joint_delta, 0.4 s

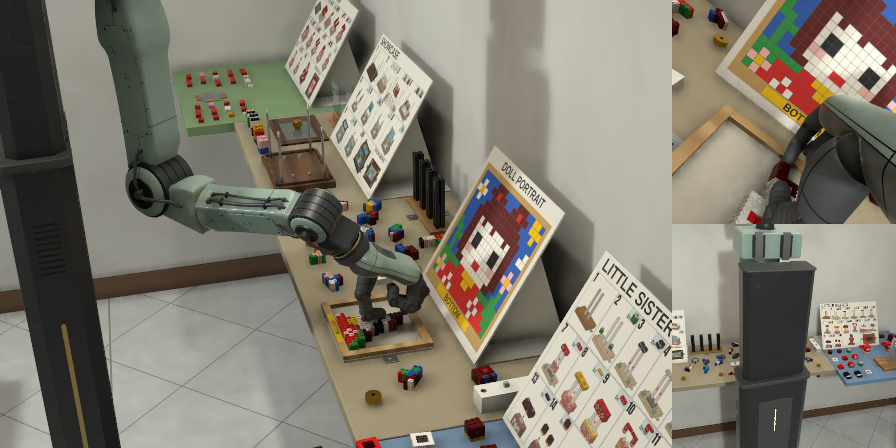R joints 50 -5 103 29 -72 -51, 434 -256 23, 4 -1 -100, 100 -4 4, 14, tips 22 33 129, 23 78 131, 8 54 76, -13 51 68. Torso joints 708. Base. Camera -58 -1732 940, 23 87 -43, 96 -28 -5

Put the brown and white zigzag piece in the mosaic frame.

R500500500500500500502t499498500i500501500m500499501r500500500 B500500500
